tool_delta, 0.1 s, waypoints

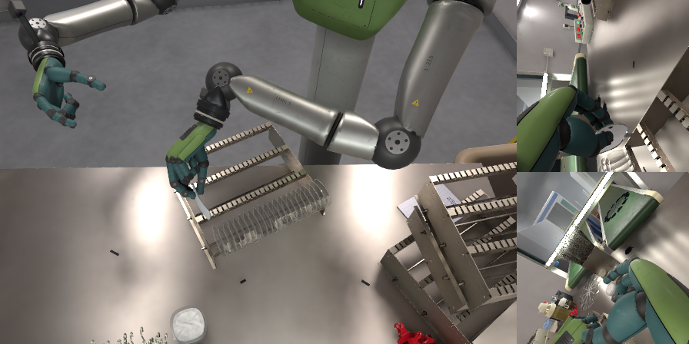R -323 549 531, 91 7 -42, -42 15 -89, 52, tips 15 1 124, 15 92 125, 6 44 74, -10 40 66, -21 39 59. L -126 690 431, 19 78 -60, 92 7 39, 1, tips 15 -38 124, 23 -54 125, 6 -55 125, -10 -43 56, -22 -42 51. Camera 840, 0 82 57, 100 0 0

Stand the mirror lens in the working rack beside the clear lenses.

R500500500500500500501t500500500m500500499r500500500l500500500 L505500506500500500499t502481493i498509497m500510495r500500500l501501500
